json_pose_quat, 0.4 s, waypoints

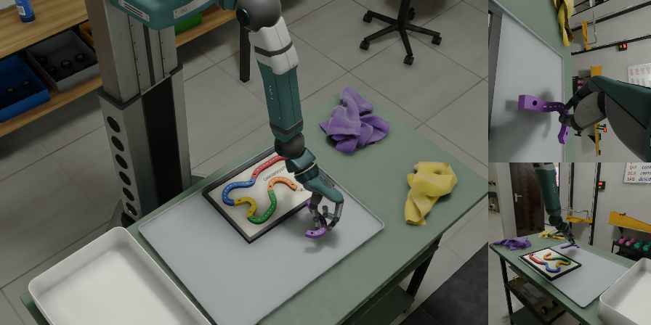R 676 -76 63, 28 -46 -84, 87 49 3, 4, tips 15 33 124, 16 60 125, 7 44 69. Camera 1116 -916 1379, -42 50 -76, 75 66 1
{"arm": {"position": [0.676, -0.076, 0.063], "rotation": [0.250, 0.490, 0.825, -0.131], "gripper": 0.004, "thumb": [0.015, 0.033, 0.124], "index": [0.016, 0.060, 0.125], "middle": [0.007, 0.044, 0.069]}}

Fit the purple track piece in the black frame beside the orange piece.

{"arm": {"position": [0.579, 0.015, 0.062], "rotation": [0.248, 0.433, 0.859, -0.110], "gripper": 0.000, "thumb": [0.015, 0.036, 0.123], "index": [0.016, 0.058, 0.124], "middle": [0.006, 0.044, 0.069]}}
